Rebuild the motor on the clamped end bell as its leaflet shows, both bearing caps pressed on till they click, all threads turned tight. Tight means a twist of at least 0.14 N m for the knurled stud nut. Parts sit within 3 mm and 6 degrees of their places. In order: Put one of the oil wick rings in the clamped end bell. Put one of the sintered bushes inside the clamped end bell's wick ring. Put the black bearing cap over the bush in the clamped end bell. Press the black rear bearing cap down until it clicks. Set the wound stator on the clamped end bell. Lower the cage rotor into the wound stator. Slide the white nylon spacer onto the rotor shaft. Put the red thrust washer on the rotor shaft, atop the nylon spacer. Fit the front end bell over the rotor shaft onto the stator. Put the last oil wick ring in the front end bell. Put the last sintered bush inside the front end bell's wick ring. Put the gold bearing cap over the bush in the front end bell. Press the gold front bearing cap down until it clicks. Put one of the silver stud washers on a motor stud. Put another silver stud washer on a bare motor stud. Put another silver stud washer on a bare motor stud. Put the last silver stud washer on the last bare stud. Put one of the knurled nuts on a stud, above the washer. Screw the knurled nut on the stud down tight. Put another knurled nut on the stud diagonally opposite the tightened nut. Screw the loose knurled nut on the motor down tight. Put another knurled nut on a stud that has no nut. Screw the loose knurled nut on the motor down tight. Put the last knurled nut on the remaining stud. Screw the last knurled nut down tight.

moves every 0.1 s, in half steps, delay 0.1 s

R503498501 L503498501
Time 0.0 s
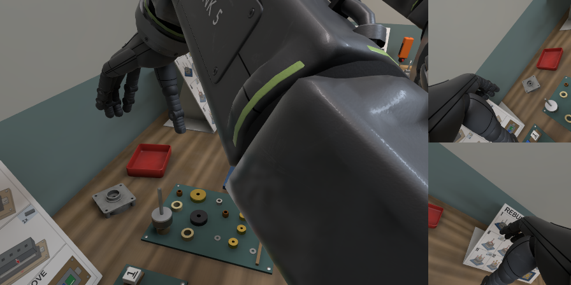C530 R510545453500600500416500555080t513490603i518589604m503590605r489590602l476588586e599494473 L477542334500600500584500446081t513510603i518411604m503410605r489410602l476412586e522524255

B499497502
B497488507
R505500502 B494476515
B491465522
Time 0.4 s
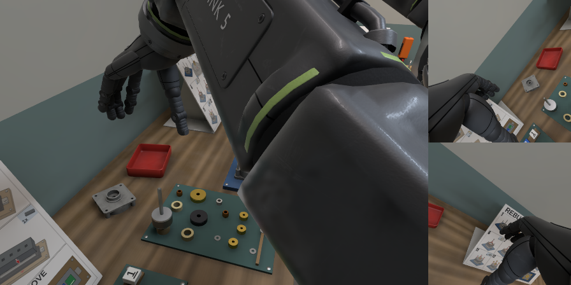C530 R511545454501600500415500553080t513490603i518589604m503590605r489590602l476588586e601494477 L480542334501600500585500447081t513510603i518411604m503410605r489410602l476412586e528524257

B488455528
B487447532
B486441536
B485438538
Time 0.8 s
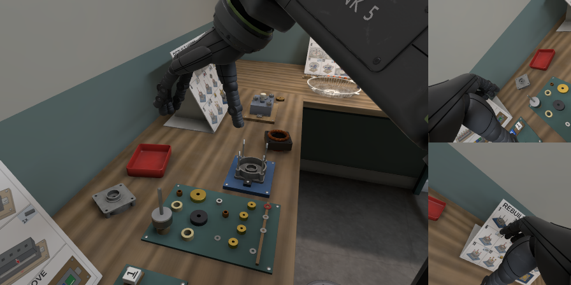C530 R518545460500600500411500546080t513490603i518589604m503590605r489590602l476588586e604494487 L498541338500600500589500454081t513510603i518411604m503410605r489410602l476412586e546523262

B485437539
B485439538
B486443535
B488449531
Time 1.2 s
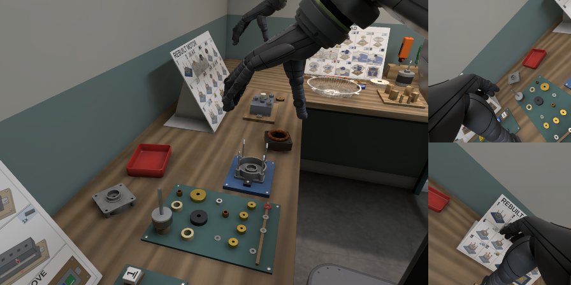C530 R526545468500600500406500535080t513490603i518589604m503590605r489590602l476588586e608494504 L520542345500600500594500465081t513510603i518411604m503410605r489410602l476412586e577524275

B490458527
B492468521
B494479513
B497490505
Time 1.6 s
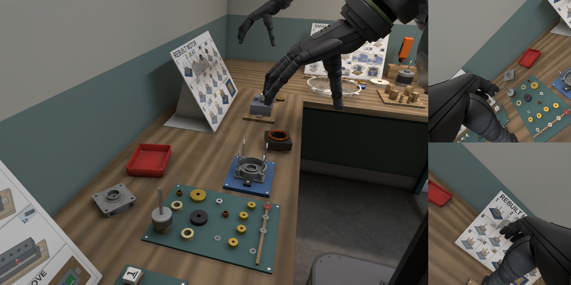C530 R530545474500600500404500528080t513490603i518589604m503590605r489590602l476588586e609494517 L533541351500600500596500472081t513510603i518411604m503410605r489410602l476412586e597524286

hold
hold
hold
hold
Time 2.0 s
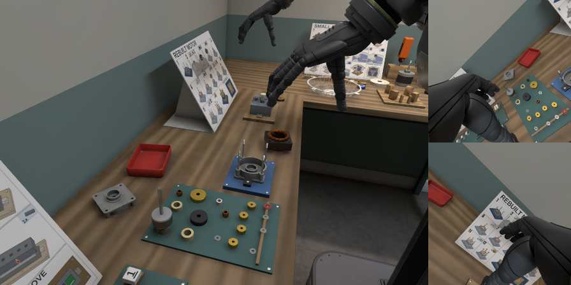C530 R530545474500600500404500528080t513490603i518589604m503590605r489590602l476588586e610494519 L533542350500600500596500472081t513510603i518411604m503410605r489410602l476412586e599524288

hold
hold
hold
hold
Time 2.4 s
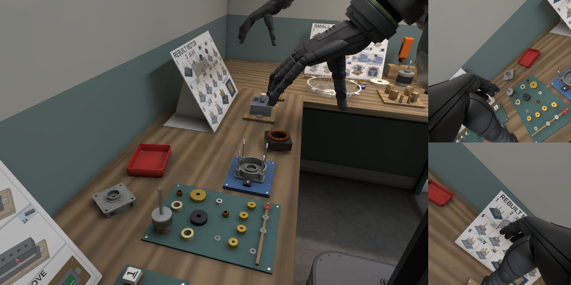C530 R531545474500600500404500528080t513490603i518589604m503590605r489590602l476588586e610494519 L534542351500600500596500472081t513510603i518411604m503410605r489410602l476412586e599524288

hold
R502504502e498506500 L502504502e498504500
R504516501e498518500 L504516501e498516500
R504532501e498534500 L504532501e500530500
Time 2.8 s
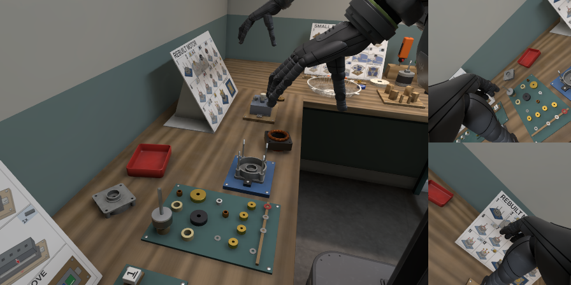C530 R530545474500600500404500528080t513490603i518589604m503590605r489590602l476588586e610494519 L533542351500600500596500472081t513510603i518411604m503410605r489410602l476412586e599524288

R502548502e498546500 L502548502e500542500
R502556502e498552500 L502556502e500548500
R502554502e498552498 L502554502e500550500
R502554502e498554500 L504554501e500552500
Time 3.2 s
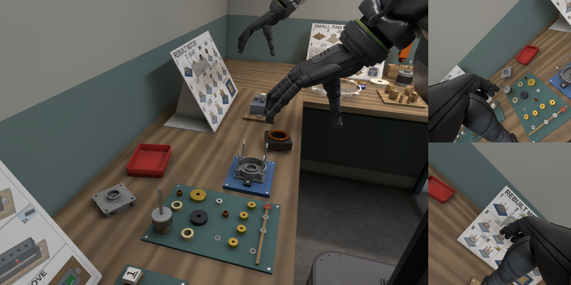C530 R530553474500600500404500528080t513490603i518589604m503590605r489590602l476588586e609500519 L533550351500600500596500472081t513510603i518411604m503410605r489410602l476412586e600530288

R502550502e498552498 L504550501e498550500
R502550502e498552498 L502550502e498550500
R502548502e500552498 L502548502e498548500
R502552502e500554498 L502552500e498552500
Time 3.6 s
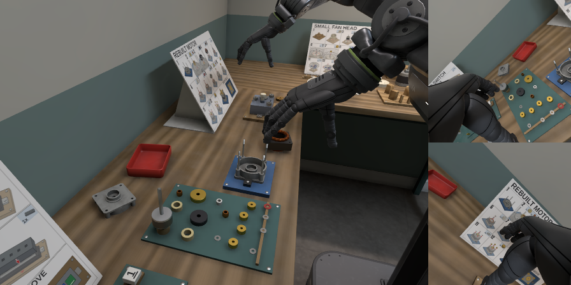C530 R530562474500600500404500528080t513490603i518589604m503590605r489590602l476588586e609509519 L534559351500600500596500472081t513510603i518411604m503410605r489410602l476412586e600539288

R502556502e500558500 L502554502e498554500
R504556501e498558500 L502556502e498556500
R504552499e498554500 L502550502e498552500
R502548502e498550498 L504548501e498548500
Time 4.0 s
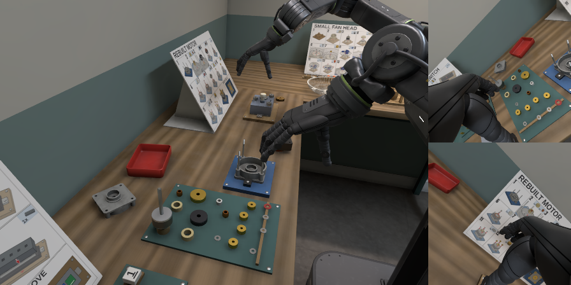C530 R531571474500600500404500528080t513490603i518589604m503590605r489590602l476588586e609518519 L534568351500600500596500472081t513510603i518411604m503410605r489410602l476412586e600548288

R502548502e500550498 L504546501e498548500
R502544502e500552498 L504544501e498548500
R502536502e502546498 L502536500e496542501
Le498526500
